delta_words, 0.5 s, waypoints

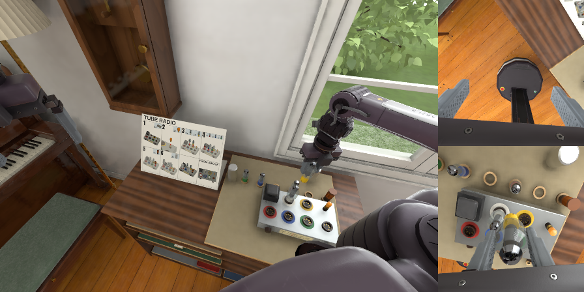R 331 545 408, 0 100 0, 100 0 7, 40. L -332 247 237, 0 100 0, 88 0 48, 110. Base. Head -29 46. Camera 796, 0 72 70, 100 0 0

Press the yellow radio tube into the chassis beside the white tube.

R right 36 down 66 near 42 cw 1 close 14 L away 1 tipaway 0 B500500500 E500500
